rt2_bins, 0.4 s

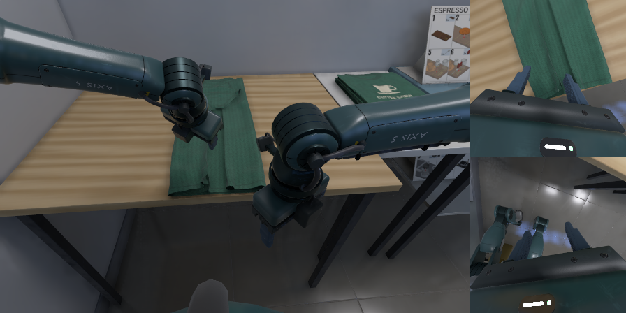R 326 -113 94, 5 -4 -100, 51 -86 6, 66. L 555 37 133, 52 -3 -85, -49 -82 -28, 66. Base. Head -5 42. Camera 113 -8 462, 74 -7 -67, -9 -100 0

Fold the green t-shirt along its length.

0 152 125 129 127 100 165 89 114 150 128 148 127 102 89 128 128 128 128 128
